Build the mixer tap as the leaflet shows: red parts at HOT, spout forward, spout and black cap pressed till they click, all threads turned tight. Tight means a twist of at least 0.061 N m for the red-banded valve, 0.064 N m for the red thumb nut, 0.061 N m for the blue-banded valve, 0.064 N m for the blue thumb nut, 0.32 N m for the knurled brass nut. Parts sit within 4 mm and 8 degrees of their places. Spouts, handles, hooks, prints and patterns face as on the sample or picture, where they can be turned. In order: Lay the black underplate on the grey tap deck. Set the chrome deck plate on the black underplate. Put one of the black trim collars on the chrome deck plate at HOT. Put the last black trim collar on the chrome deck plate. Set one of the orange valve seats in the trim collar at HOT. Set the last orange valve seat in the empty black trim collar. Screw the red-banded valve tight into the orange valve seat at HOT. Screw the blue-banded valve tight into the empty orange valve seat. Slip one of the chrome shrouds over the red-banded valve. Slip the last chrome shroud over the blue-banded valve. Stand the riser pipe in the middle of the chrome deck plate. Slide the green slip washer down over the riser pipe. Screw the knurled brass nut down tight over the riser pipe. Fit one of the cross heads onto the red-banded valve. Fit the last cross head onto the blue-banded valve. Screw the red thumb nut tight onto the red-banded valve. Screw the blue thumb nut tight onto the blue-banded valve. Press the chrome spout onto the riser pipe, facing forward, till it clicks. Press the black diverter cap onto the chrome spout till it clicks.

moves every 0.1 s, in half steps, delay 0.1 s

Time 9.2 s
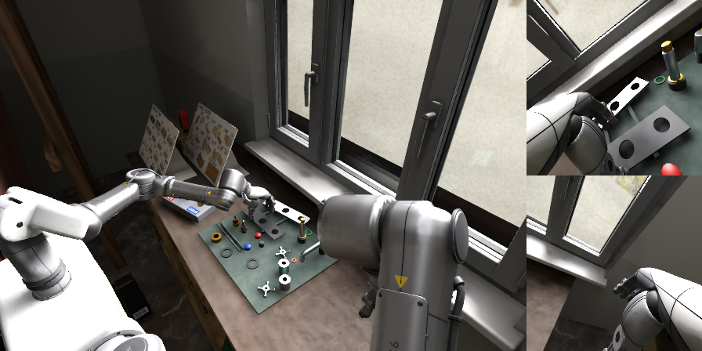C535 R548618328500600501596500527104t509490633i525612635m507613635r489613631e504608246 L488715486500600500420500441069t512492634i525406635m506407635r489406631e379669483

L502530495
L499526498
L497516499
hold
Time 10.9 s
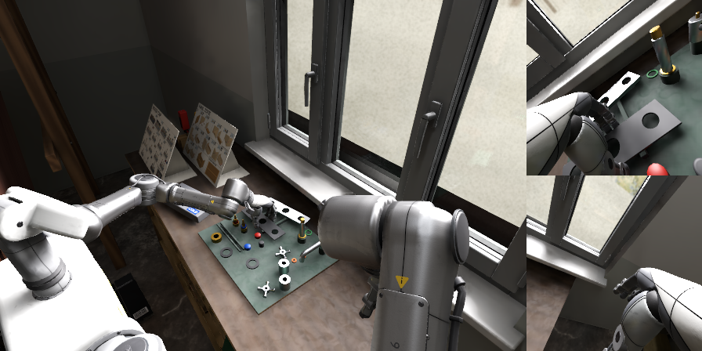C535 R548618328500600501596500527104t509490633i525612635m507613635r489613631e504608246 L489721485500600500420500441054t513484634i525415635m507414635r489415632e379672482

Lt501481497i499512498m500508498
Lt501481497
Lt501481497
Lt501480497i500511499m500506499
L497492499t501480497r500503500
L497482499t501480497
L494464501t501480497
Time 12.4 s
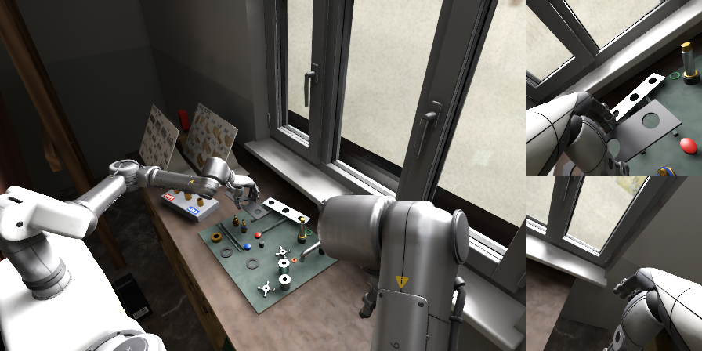C535 R548618328500600501596500527104t509490633i525612635m507613635r489613631e504608246 L467702495501600501424501435053t513485634i525416635m507415635r489416631e356659488

L403500544500492500500t500480497
L402498546500492500500t500480497
L402498546498492501500t500480497
L403498544498490501500t500480497e416464484
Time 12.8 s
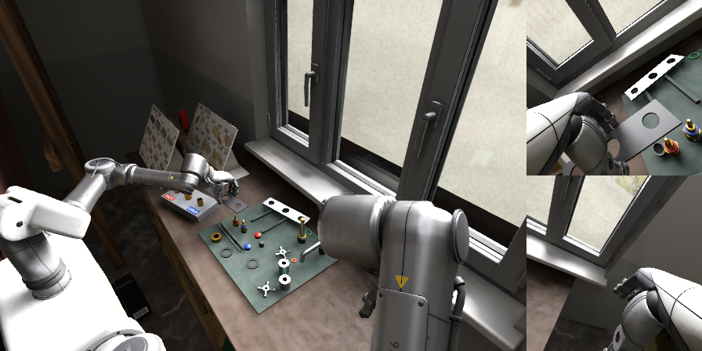C535 R548618328500600501596500527104t509490633i525612635m507613635r489613631e504608246 L446702505501600500428501431053t513485634i525416635m507415635r489416631e335654486

L403500544501490502500t500480497m499506499e421458481
Re504500504 L403500544501492502500t500480497
L404500546500492500500t500480497
L406498545500492500500t500480497
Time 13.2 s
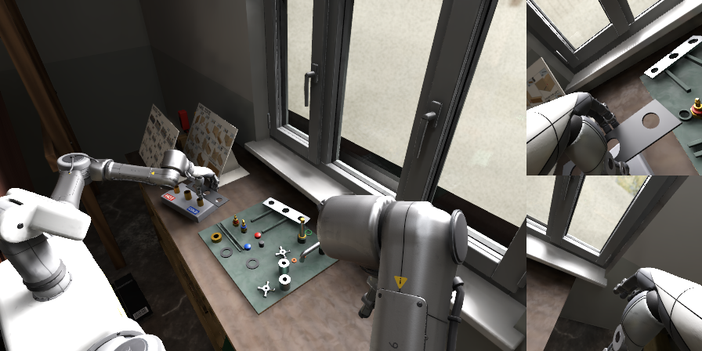C535 R548617328500600501596500527104t509490633i525612635m507613635r489613631e504607246 L426702515500600500433500426053t513485634i525416635m506415635r489416631e318644480

L409500541499492503500t500480497
L427504532500492500500t500480497
L453516521t500480497
L476518510501498502500t500480497m500506499
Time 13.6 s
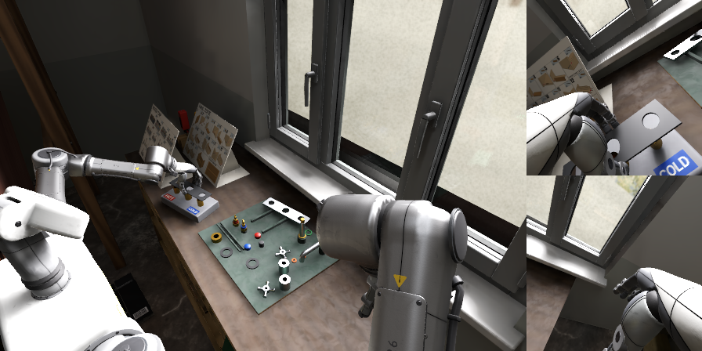C535 R547618328500600501596500527104t509490633i525612635m507613635r489613631e504608246 L408703523501600500437500422053t513485634i525416635m506415635r489416631e308637475

L490508503t500480497
Lt500480497
Lt500480497
Lt499480497
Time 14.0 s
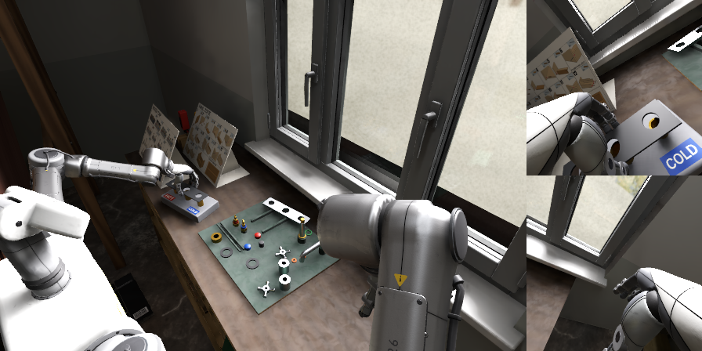C535 R548618328500600501596500527104t509490633i525612635m507613635r489613631e504608246 L406705524500600500437500422053t513485634i525416635m507415635r489416631e307637475

Lt499480497
Lt499480497
L504498498t499480497
L504498498499500498500t499480497
Lt499480497
Lt499480497
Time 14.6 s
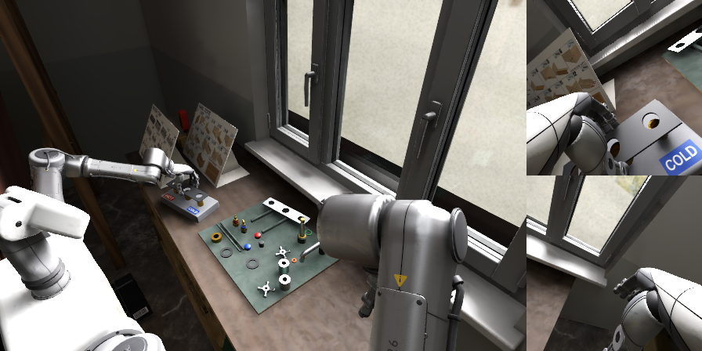C535 R548618328500600501596500527104t509490633i525612635m507613635r489613631e504608246 L407705524500600500437500422053t513485634i525416635m507415635r489416631e307638475

Lt499480497
L499500498t499480497
L497506495501500502500t499480497
L496510493t499480497
L499510494t499480497
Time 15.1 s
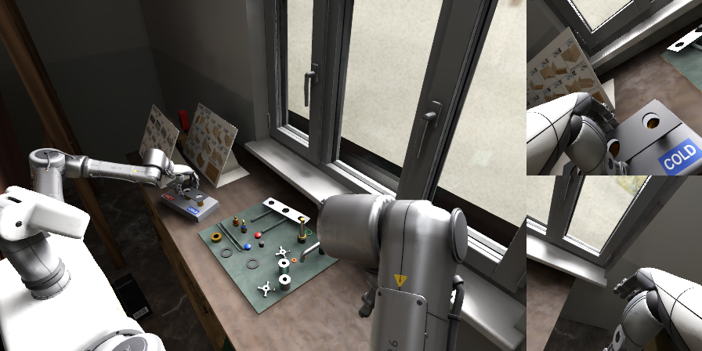C535 R548618328500600501596500527104t509490633i525612635m507613635r489613631e504608246 L407707523499600500437500422053t513485634i525416635m507415635r489416631e307638475

L498510496t499480497
Lt499480497
Lt499480497
L499498498t499480497
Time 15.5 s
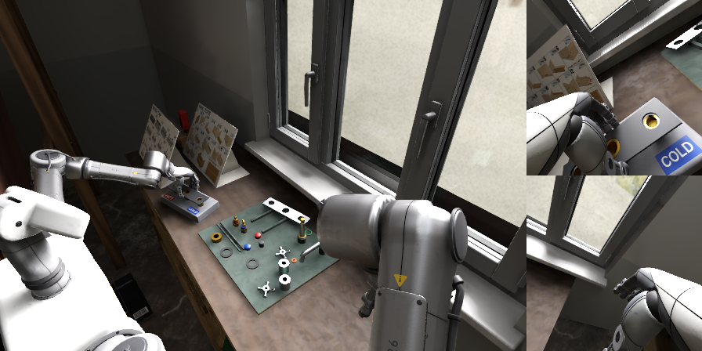C535 R548618328500600501596500527104t509490633i525612635m507613635r489613631e504608246 L407708523499600500437500422053t513485634i525416635m507415635r489416631e308639475

Lt499480497
Lt499480497
L499504498502498499500t498480497
L499508498t498480497m500506499
L499508498t498480497
L500504500t498480497
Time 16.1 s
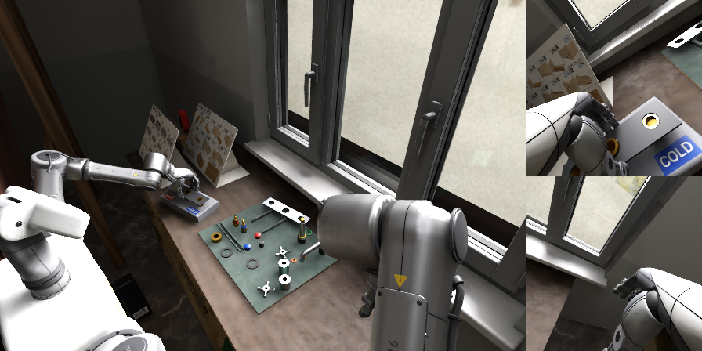C535 R548618328500600501596500527104t509490633i525612635m507613635r489613631e504608246 L407710523500600501438500422053t513485634i525416635m507415635r489416631e308640475

L499506498t498480497
L497508499t498480497
L497510499t498480497
L499510498t498480497
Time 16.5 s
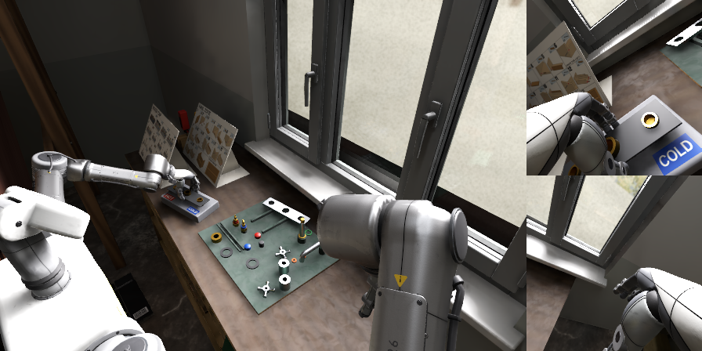C535 R548618328500600501596500527104t509490633i525612635m507613635r489613631e504608246 L407712523500600501438500422053t513485634i525416635m507415635r489416631e308642475

L499510498t498480497
L499510498t498480497
L499508498t498480497
L497506499t498480497
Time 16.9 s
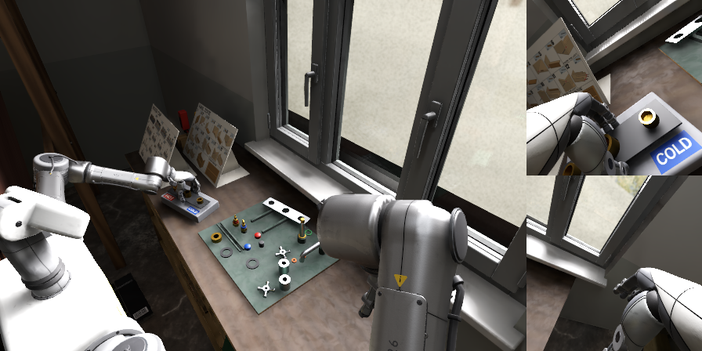C535 R548618328500600501596500527104t509490633i525612635m507613635r489613631e504608246 L407714523500600501438500422053t513485634i525416635m507415635r489416631e308643475

Lt498480497
Lt498480497
Lt498480497
Lt498481497
Lt499491499i499505500m500503500r500502500
L500498500t500501500i500499500m500499500r500499500
hold
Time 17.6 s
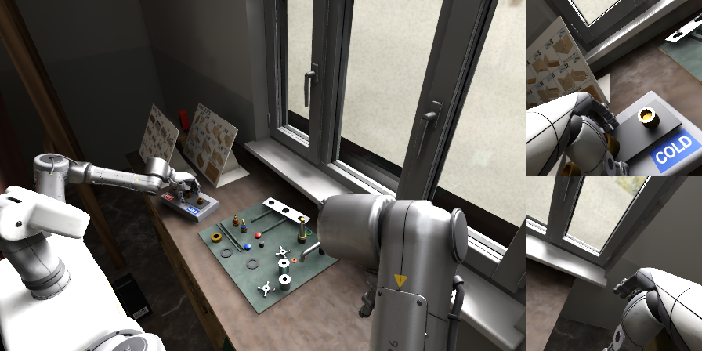C535 R548618328500600501596500527104t509490633i525612635m507613635r489613631e504608246 L407714523500600501438500422055t512487634i525415636m507415636r489415631e308643475

L499498498i500499500m500499500r500499500
Lt500500499i500499500m500499500r500499500
Lt500501500i500498500m500498500r500498500
Lt499505500i500495500m500494500r500494500
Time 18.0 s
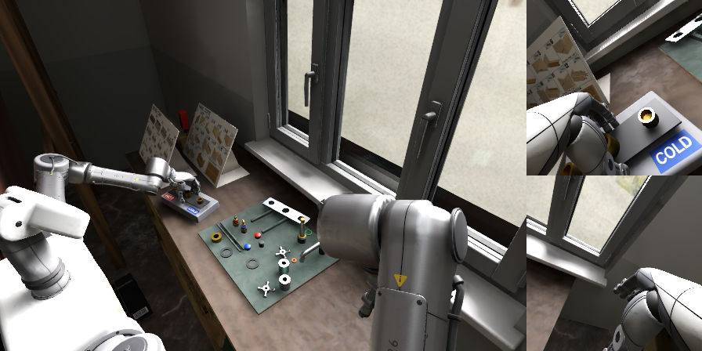C535 R548618328500600501596500527104t509490633i525612635m507613635r489613631e504608246 L407714523500600501438500422057t512487634i525413636m507413636r489414631e308643475

Lt499506500i500493500m500492500r500492500
Lt499504500m500494500
Lt500501500
hold
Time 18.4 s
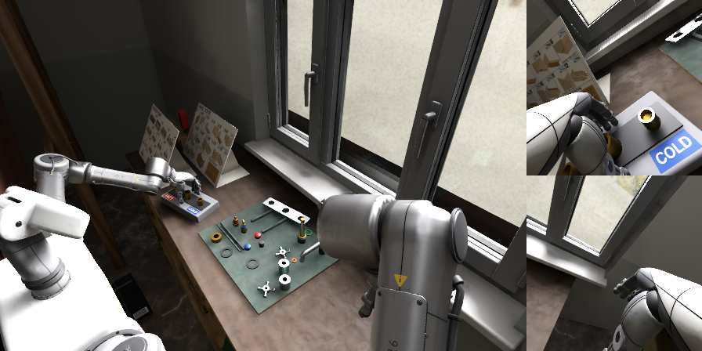C535 R548618328500600501596500527104t509490633i525612635m507613635r489613631e504608246 L407714523500600501438500422069t512492634i525407636m507406636r489406631e308643475

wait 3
L499484498
L499462498
L518444496
L545436491
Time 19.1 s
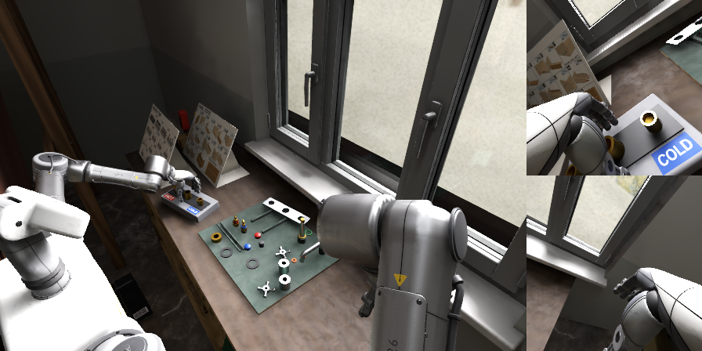C535 R547618328500600501596500527104t509490633i525612635m507613635r489613631e504608246 L407709523500600501438501422069t512492634i525407636m507406636r489406631e308640476

L572452487500502500500
L592480483
L601496483500502500500
L602500485
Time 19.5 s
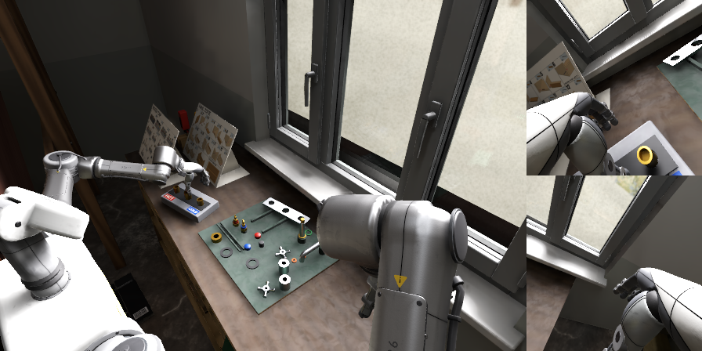C535 R548618328500600501596500527104t509490633i525612635m507613635r489613631e504608247 L424702520500600500437500422069t512492634i525407636m507406636r489406631e323648482

L603498482502502499500e598540527
L602498480502504499500e600532522
L600498481e599528515
L600500481500502500500e601526510
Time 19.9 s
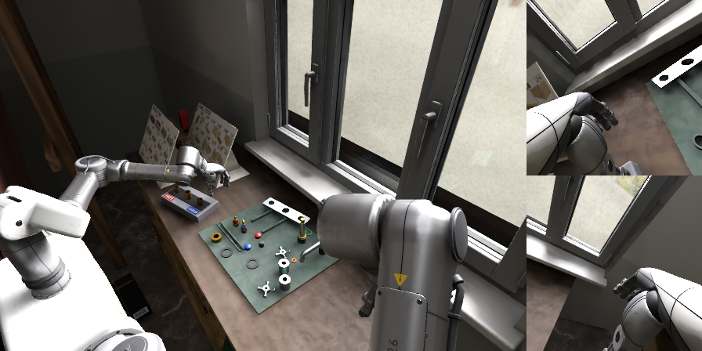C535 R548618328500600501596500527104t509490633i525612635m507613635r489613631e504607246 L447702517499600501436500423069t512492634i525407636m507406636r489406631e344655487

L601500483e603520505
L601500483501502497500
L603498482501502497500
L600500481
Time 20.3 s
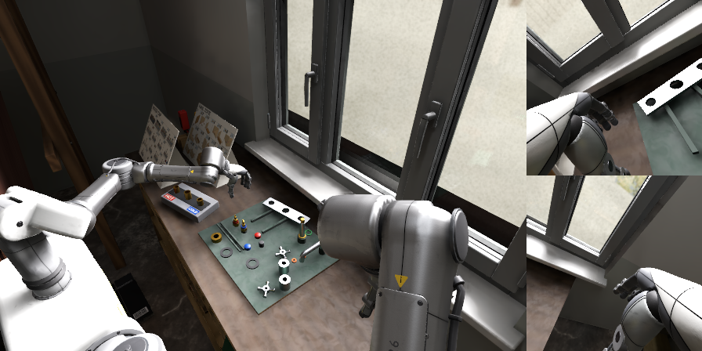C535 R548618328500600501596500527104t509490633i525612635m507613635r489613631e504608246 L473702513500600500435500424069t512492634i525407636m507406636r489406631e366659487

L600500481502502499500
L599500484
L593506485501502497500
L583518488
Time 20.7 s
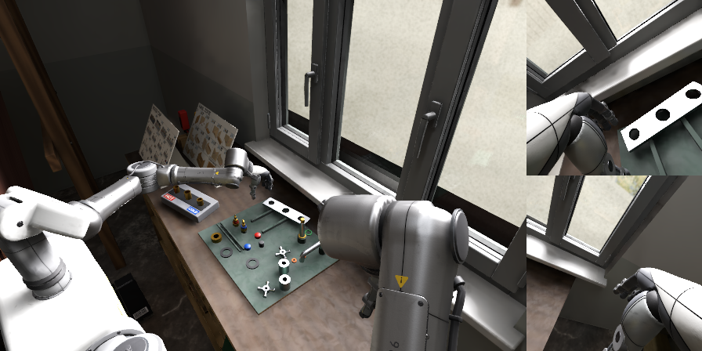C535 R548618328500600501596500527104t509490633i525612635m507613635r489613631e504608246 L495703509499600500434499425069t512492634i525407636m507406636r489406631e389660482

L558530491501502497500e563510473
L525538496
L503530501
L496514502
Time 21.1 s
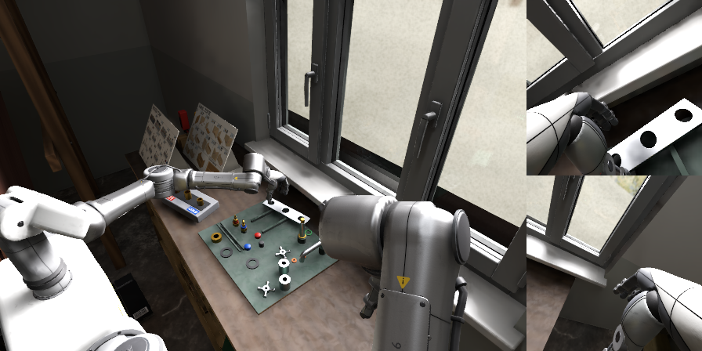C535 R548618328500600501596500527104t509490633i525612635m507613635r489613631e504607246 L503710508500600500433500426069t512492634i525407636m507406636r489406631e397663478

hold
hold
hold
hold
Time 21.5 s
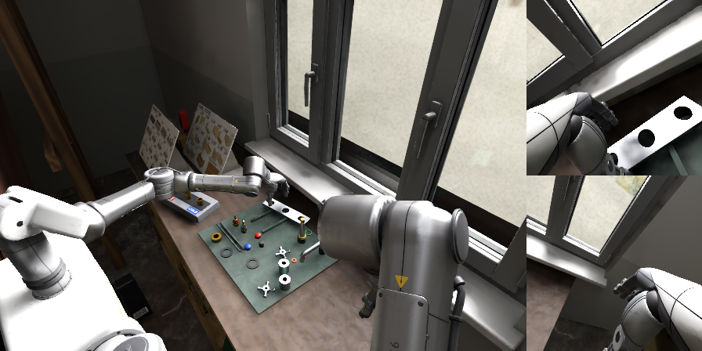C535 R548618328500600501596500527104t509490633i525612635m507613635r489613631e504607246 L504710508500600500433500426069t512492634i525407636m507406636r489406631e397663478

hold
L495500503
hold
L494498501
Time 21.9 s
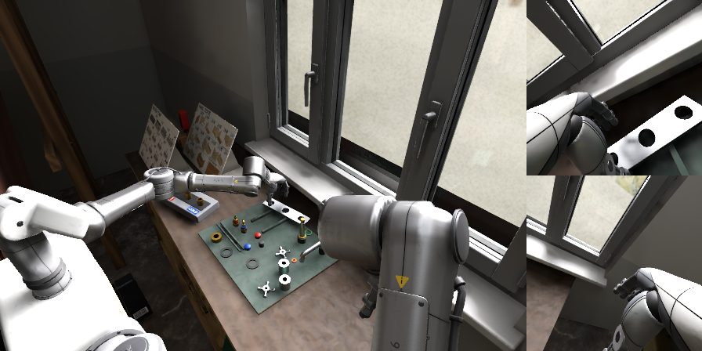C535 R548618328500600501596500527104t509490633i525612635m507613635r489613631e504607246 L503710508500600500433500426069t512492634i525407636m507406636r489406631e396664478

hold
hold
L508510489t500497500i500502500m500502500r500502500
L517522480t500496500i499501500m500501500r500503500
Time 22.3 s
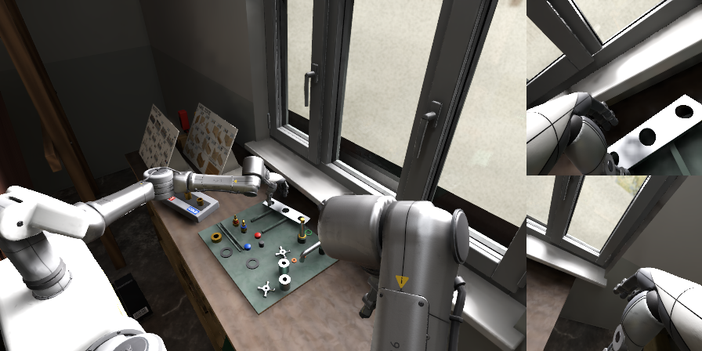C535 R548618328500600501596500527104t509490633i525612635m507613635r489613631e504607246 L504711507500600500433500426069t512491634i525407636m507406636r489406631e397664478

L518528482t501490500i499504500m500503500
L512530487t500499500i500502500r500501500
L502530495t500495500i500504500m500503500
L498526496t499504500i501500500m500501500
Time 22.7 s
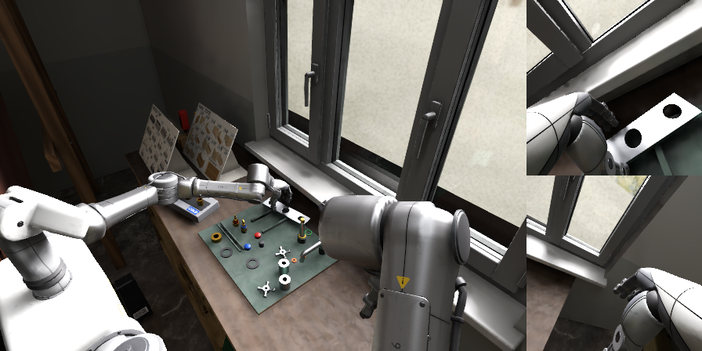C535 R548618328500600501596500527104t509490633i525612635m507613635r489613631e504607246 L507718505500600500433500426060t513486634i525410636m507409636r489409631e400668475

L497514499i500499500
hold
hold
hold
Lt500498500i500501500m500502500r500502500
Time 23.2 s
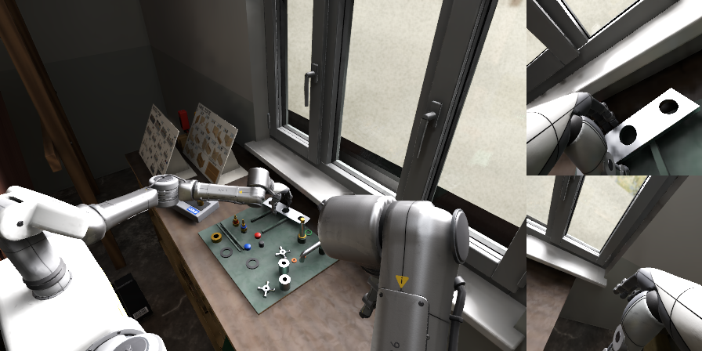C535 R548618328500600501596500527104t509490633i525612635m507613635r489613631e504607246 L507720504500600500433500426063t512489634i525409636m507410636r489409631e400669475

Lt501495500i500505500m500505500r500505500
Lm500505500
Lt501496500i500505500m500505500r500505500
Lt501496500i500505500m500506500r500505500
Lt501496500i500505500m500506500r500505500
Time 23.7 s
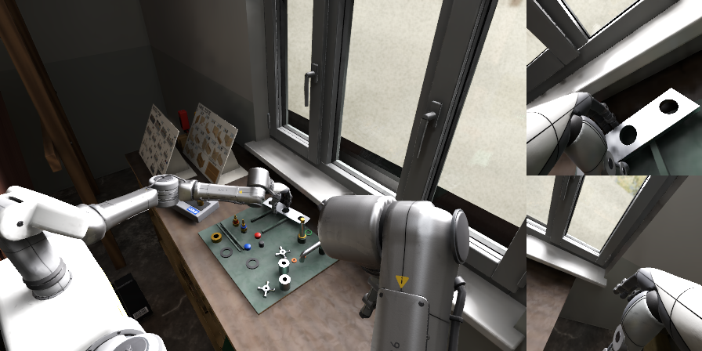C535 R548618328500600501596500527104t509490633i525612635m507613635r489613631e504607246 L507720504500600500433500426051t513483634i525416636m507416636r489416631e400669475

Lt500501500i500505500m500501500r500505500
Lt500497500i500502500m500501500r500506500
Lt501488499i500505499m500503499
Lt502479497i499508498m500506498r500502500
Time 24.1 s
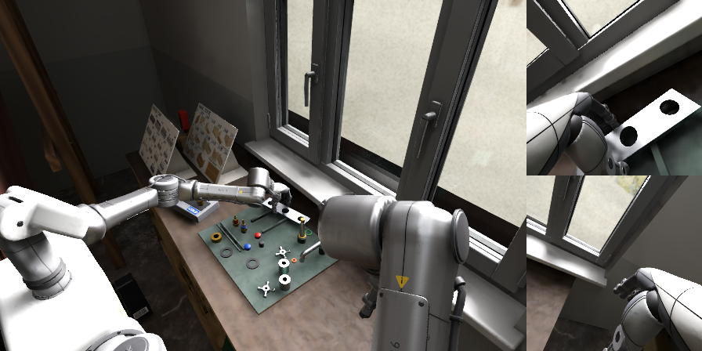C535 R548618328500600501596500527104t509490633i525612635m507613635r489613631e504607246 L507720504500600500433500426048t513483634i525419635m507419636r489420632e400669475

Lt502477496i499509498r500503499
Lt502477495i499511498m500507498
Lt502478496
Lt502479496r500503499
Lt501479496
Lt501479496
Lt501478496
Lt501478496
L499498498t501478496
Lt501478496
Lt501478496
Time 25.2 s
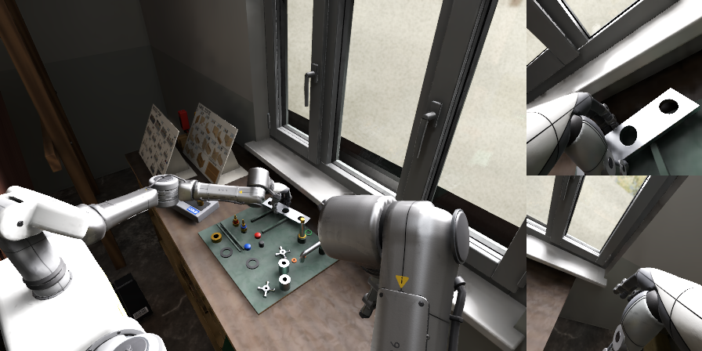C535 R548618328500600501596500527104t509490633i525612635m507613635r489613631e504607246 L507720504500600500433500426047t513482634i525419635m507419635r489419631e400669475

Lt501478496
Lt501478496
L497490499t501478496
L497478499t501478496
L488464504t501478496
L474452506t501478496m499507499r500502500e482472518
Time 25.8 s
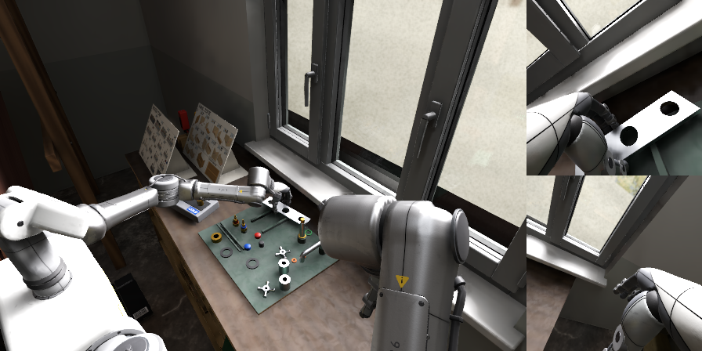C535 R548618328500600501596500527104t509490633i525612635m507613635r489613631e504607246 L507718504500600500433500426047t513482634i525419635m507419635r489419631e399668476

L449450510t501478496
L417464517t501478496
L397478522498498501500t501478496
L390484526t501479496
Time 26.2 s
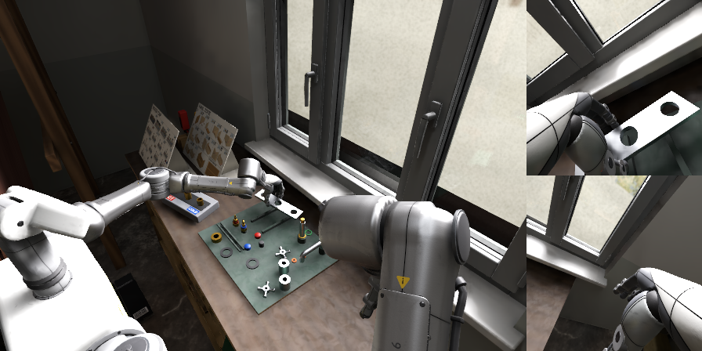C535 R548618328499600501596500527104t509490633i525612635m507613635r489613631e504607246 L494710507500600501433501426047t513482634i525419635m506419636r489419631e384664483

L391484523498498501500t501479496
L391482523t501478496e398482520
L391482523500498500500t501478496e400478514
L391482523498496501500t501478496e401476507
